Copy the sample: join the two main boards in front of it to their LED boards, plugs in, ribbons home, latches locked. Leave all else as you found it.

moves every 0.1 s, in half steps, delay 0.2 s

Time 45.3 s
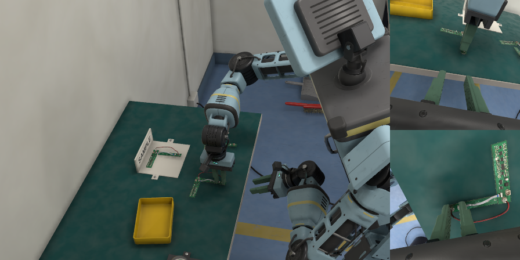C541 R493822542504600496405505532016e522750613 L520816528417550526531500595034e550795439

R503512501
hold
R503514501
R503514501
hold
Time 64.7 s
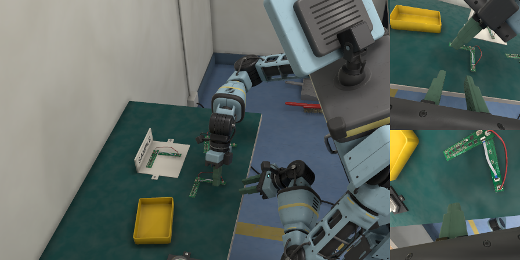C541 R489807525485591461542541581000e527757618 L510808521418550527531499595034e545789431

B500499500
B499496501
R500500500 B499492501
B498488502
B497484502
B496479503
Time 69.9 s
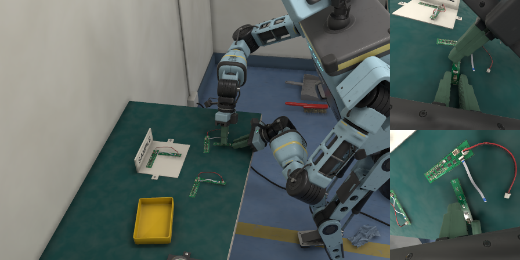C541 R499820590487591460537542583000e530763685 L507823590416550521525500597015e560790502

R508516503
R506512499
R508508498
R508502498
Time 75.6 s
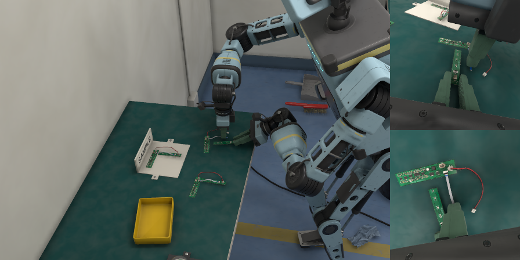C541 R499822602497600500507500600000e522755675 L508823594413550506507501600015e561795514

hold
hold
hold
hold
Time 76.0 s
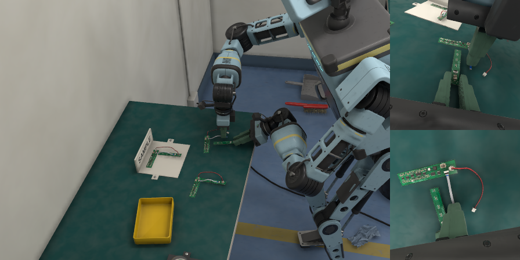C541 R499822602496600500507500600000e522755675 L508823594413550506507501600015e561795514

hold
hold
L499500507
L500500513
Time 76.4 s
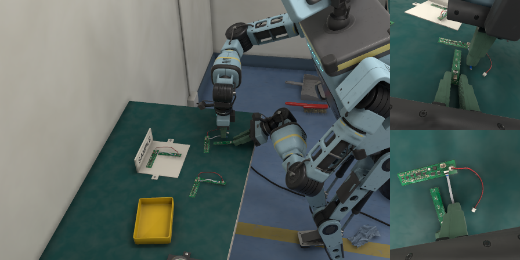C541 R499822602496600500507500600000e522755675 L508823594413550506507501600015e561795514

L500500522
L500500527500502500500
L498500528
L494500523
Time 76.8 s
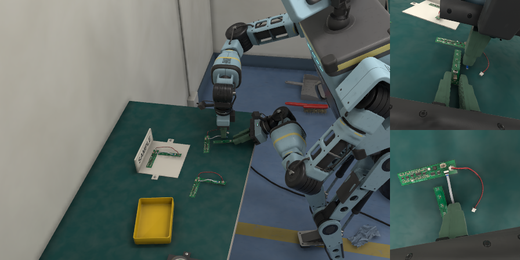C541 R499822602496600500507500600000e522755675 L508823598413550506508501600015e561795518

L492500515
R500502500 L494500505
R500504500
R500506500
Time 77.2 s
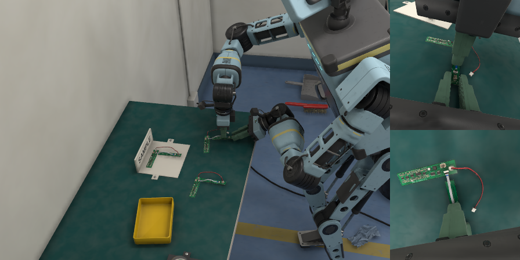C541 R499822602496600500507500600000e522755675 L507823602414550507508501600015e560795522

hold
hold
hold
hold
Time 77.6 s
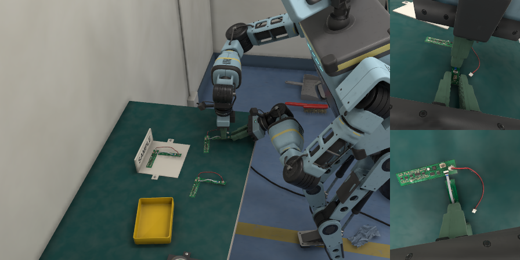C541 R499823602496600500507500600000e522755675 L507823602414550507508501600015e560795522

hold
hold
hold
hold
hold
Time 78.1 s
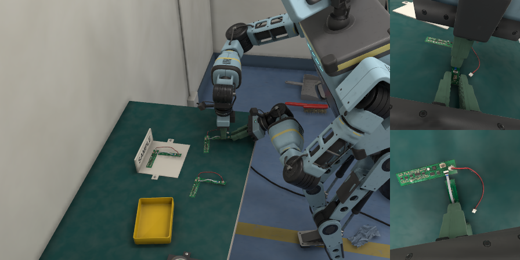C541 R499823602496600500507500600000e522755675 L507823602414550507508501600015e560795522

hold
R498496501
R498492501 L498500501
R503494501
L500500500
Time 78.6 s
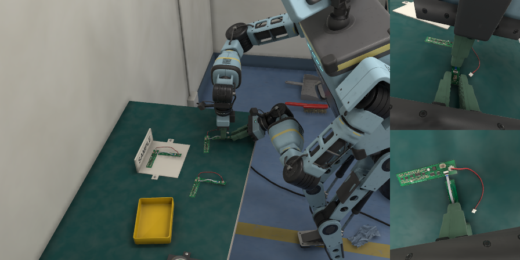C541 R499822602496600500507500600000e522755675 L507823602414550507508501600015e560795522

R504502500
R502504499
R503506501
R501506502
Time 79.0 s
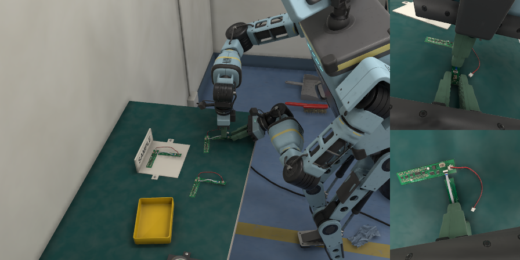C541 R500822602496600500507500600000e522755676 L507823602414550507508501600015e560795522

R500504500
R499502498
hold
hold
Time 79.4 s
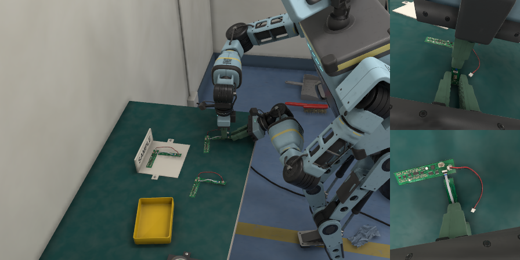C541 R500823602496600500507500600000e522755675 L507823602414550507508501600015e560795522

hold
hold
hold
hold
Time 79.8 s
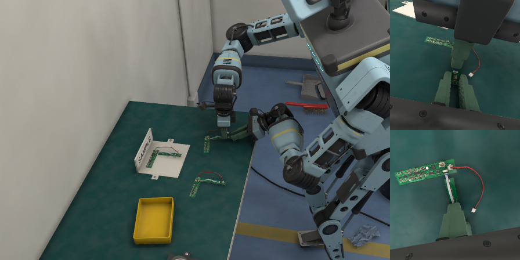C541 R500823602496600500507500600000e522756675 L507823602414550507508501600015e560795522

hold
hold
hold
L498500501
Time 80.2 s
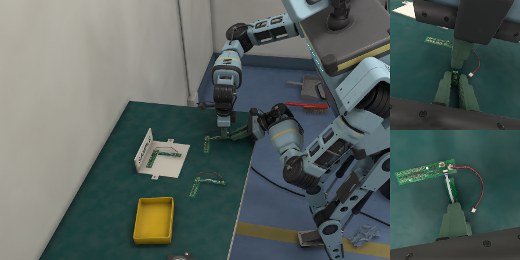C541 R500823602496600500507500600000e522756675 L507823602414550507508501600015e560795522

hold
L496500502
L494500501
hold
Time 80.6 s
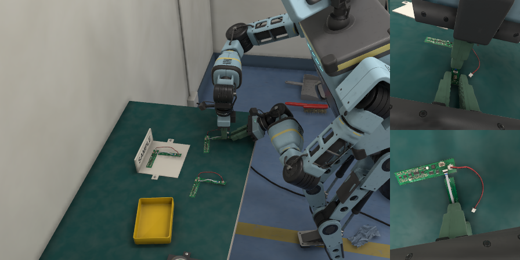C541 R500823602496600500507500600000e522756675 L506823602414550507508501600015e560795522

hold
hold
hold
R500498500
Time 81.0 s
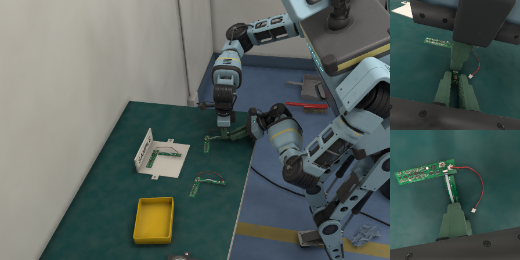C541 R500823602496600500507500600000e522755675 L506823602414550507508501600015e560795522

hold
R500498500
R500498500500500500510
R500500500500500500509
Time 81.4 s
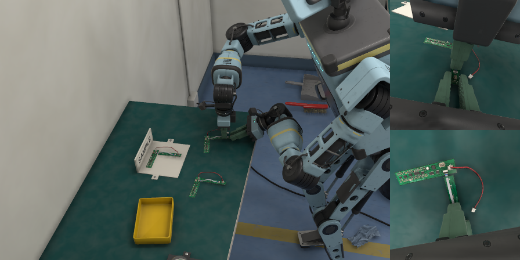C541 R500823602496600500507500600000e522755675 L506823602414550507508501600015e560795522

hold
hold
R500498500500500500510
R500494500
R500492500
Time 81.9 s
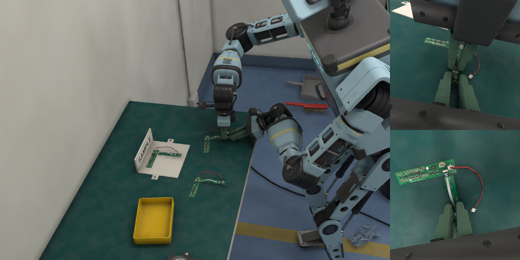C541 R500823602496600500507500600008e522755675 L506823602414550507508501600015e560795522

R500492500
R500492500
hold
hold
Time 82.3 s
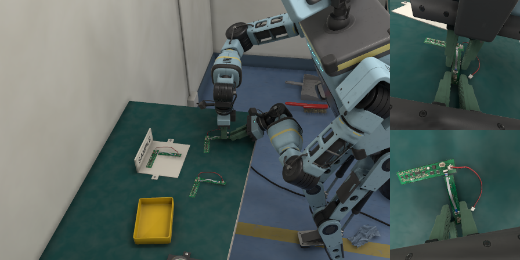C541 R500821602496600500507500600018e522755676 L506823602414550507508501600015e560795522

hold
R503498496492498502500
R503498492484498503500
R502496490476496505500
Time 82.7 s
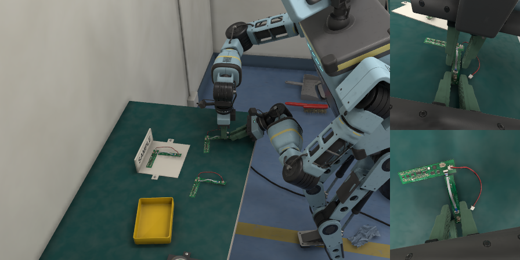C541 R500821602496600500507500600018e522755677 L506823602414550507508501600015e560795522

R501496488471494505500e518502540
R503496487471494505500
R503496487473496504500
R504498489475496503500
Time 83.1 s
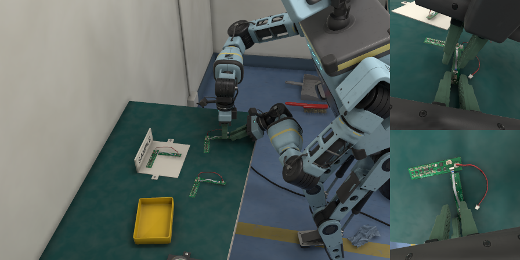C541 R500820600493598482503519598018e526756684 L506823602414550507508501600015e560794522

R501498493479496503500
hold
hold
R502500499
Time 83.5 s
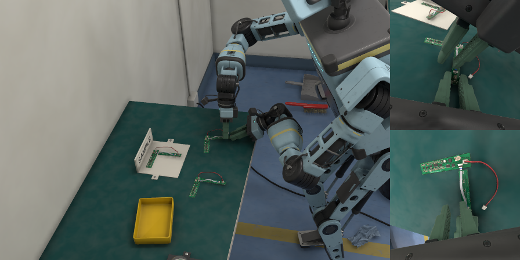C541 R501819598491594466499534594018e529758690 L506823602414550507508501600015e560794522

hold
hold
R500504500
R502508499
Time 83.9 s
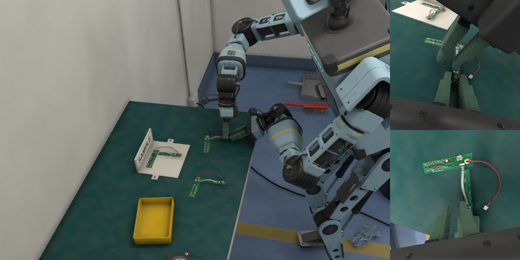C541 R501819598491593466499534594018e529758690 L506823602414550507508501600015e560794522

R502510499
R500508500498500501500
R498506501
R496504502
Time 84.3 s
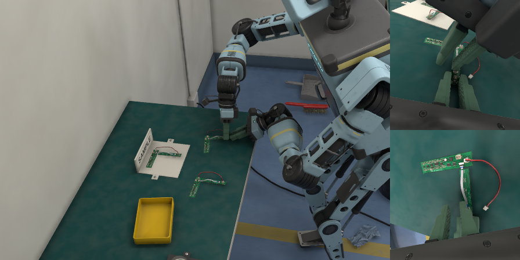C541 R501820598491593466499535594018e530758689 L506823602414550507508501600015e560794522

R496506502
R496506502
R498504501
R498504501
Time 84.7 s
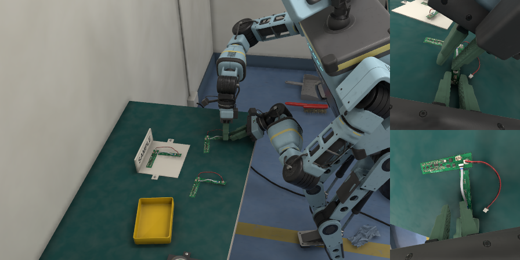C541 R501821598491593465499535594018e530759690 L506823602414550507508501600015e560795522

R500506500
R500504500
R498498501
R496492500
R491484500
R489480501
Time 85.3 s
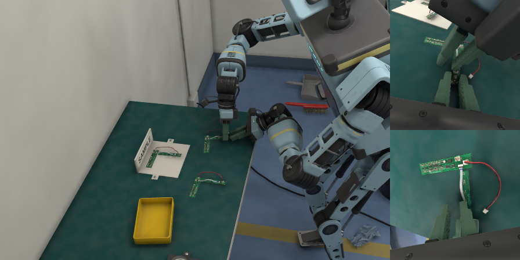C541 R500821598491593465499535594018e530759690 L506823602414550507508501600015e560794522

R491486500
hold
R500500500
hold
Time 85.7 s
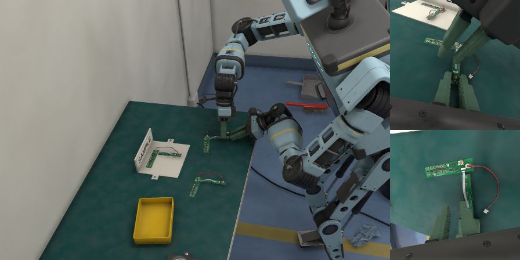C541 R498818598491593465499535594018e529757689 L506823602413550507508501600015e560794522

hold
hold
R497494504 L500500500500500500513
R494486505498498501500
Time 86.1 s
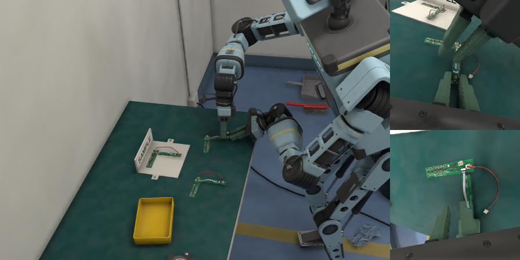C541 R498818598491593465499535594018e529757690 L506823602414550507508501600015e560794522

R491480509495488503500
R493480512490478507500
R497484513482464513500 L502500499
R503490512477452516500 L508498498500500500506
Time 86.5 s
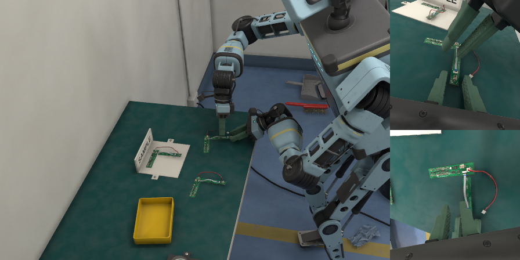C541 R497814600492592461490538592018e530756693 L506823602414550507508501600028e560794522

R505494511474446519500 L525494497
R505494511474446519500 L543488492
R505496511474446519500 L564484484e514508484
R504498509474444519500 L578482477
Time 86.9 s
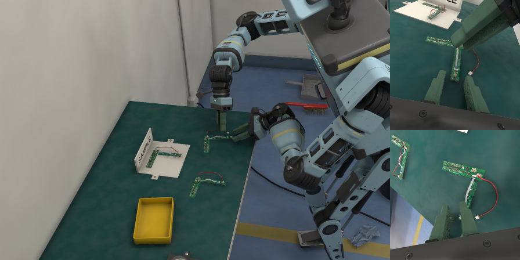C541 R498812602498582443453549573018e536756701 L511822601414550507508501600034e562796521

R504502509474444519500 L583480475502498499500
R506502508472444520500 L582482476
R507502510472446520500 L562486481
R505502511472444520500 L539492490
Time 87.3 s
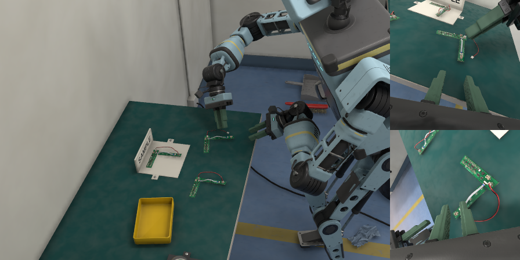C541 R499812605513571430423551538018e539760702 L528818596414550507508500600034e567798517

R505504511474444519500 L516496497
R504504509474444519500
R506504508474446519500 L500500500
R506504508474446519500
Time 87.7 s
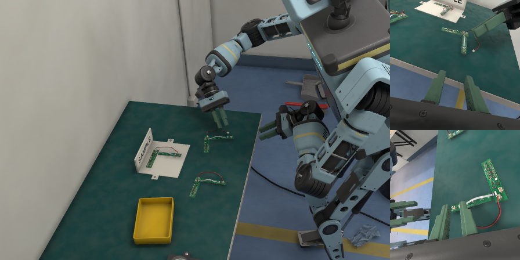C541 R500813607533560427409542493018e539766697 L533817595414550507508500600034e569799516

R507506510476448519500
R504508509478450518500
R504510509478452518500
R504510509479456517500
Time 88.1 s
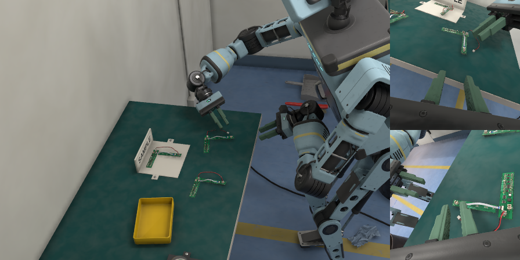C541 R501814609552552433415524453018e535769688 L533816595414550507508500600034e569799516

R504510509478456515500
R504510507480458514500
R503510505486468512500
R502506504491480509500
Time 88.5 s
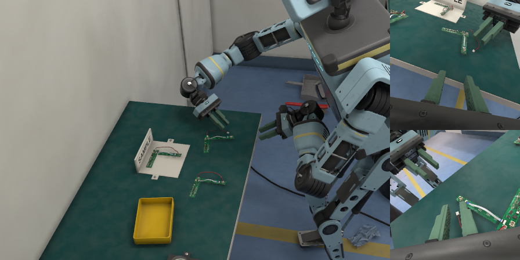C541 R502817611566549444433506426018e530769678 L533817595414550507508500600034e569799516

R503502501495490504500
hold
hold
R502506499
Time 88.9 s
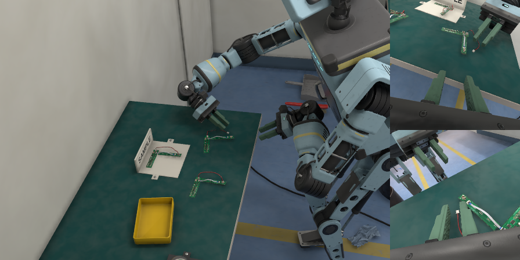C541 R502817611570550448440500420018e529769675 L533816595414550507508500600034e569799516

R505512496
R508518494500502500500
R508520494
R505518496
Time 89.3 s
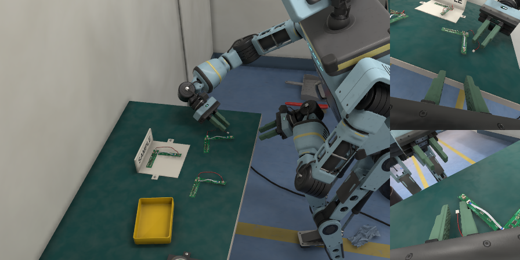C541 R503819610569550448440500420018e530770675 L533817595414550507508500600034e569799516

R503514496
R502510499
R502508499
hold
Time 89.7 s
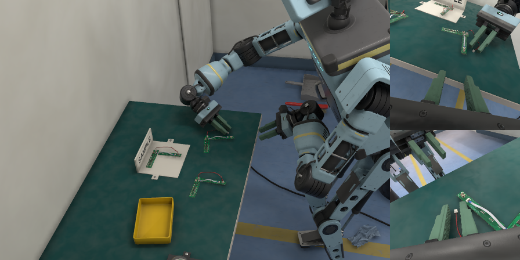C541 R504823610569550448440500420018e530771674 L533817595414550507508500600034e569799516

hold
R502502499502500499488
hold
hold
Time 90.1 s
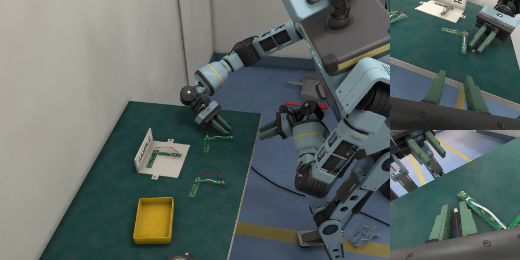C541 R504823610569550448440500420010e530772674 L533817595414550507508500600034e569799516

hold
hold
R501504502500500500497
R501504502500500500504
hold
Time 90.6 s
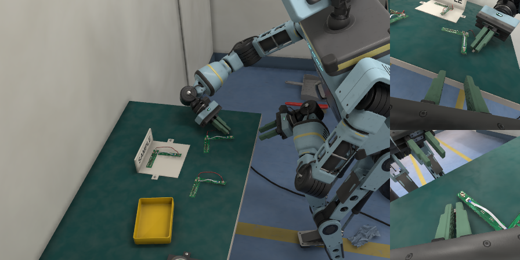C541 R504823610569550448440500420006e530772674 L533817595414550507508500600034e569799516

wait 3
R500498500
R500492500
R499482498506504504500
R499478498514508506500
R502482495528514511500e498472541
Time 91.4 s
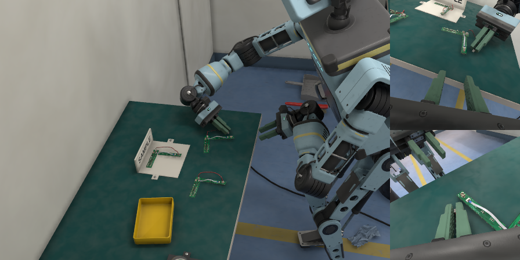C541 R504822610569550448439501420006e530771675 L533817595414550507508500600034e569800516

R502488490542520517500e496464542
R501492488548524521500
R502494490547524519500
R500496491547524519500
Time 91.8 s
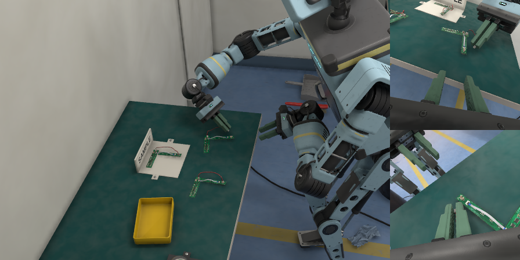C541 R504818608557569455430512430006e530764683 L533816595414550507508500600034e569799516

R500494491550524520500
R501494488550524520500
R501494488548524521500
R502498490548524521500
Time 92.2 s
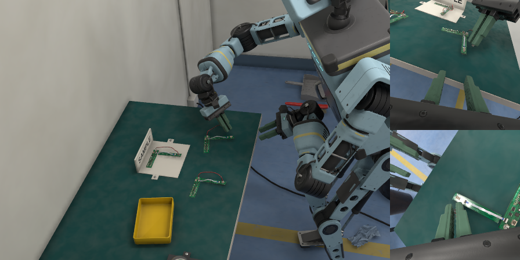C541 R505817606539589475416522450006e526757682 L533816595414550507508500600034e569799516

R502500490547524519500
R502502490547524519500
R502502490546522517500
R502506490547522519500
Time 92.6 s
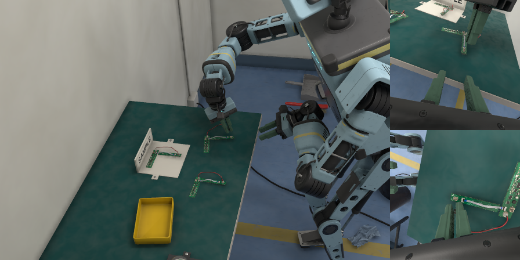C541 R505817604523597502406522474006e520753672 L533817595414550507508500600034e569799516

R502508490547522519500
R502506490545522518500e489488414
R502504490539520516500e492478419
R501502493529514513500e495478436
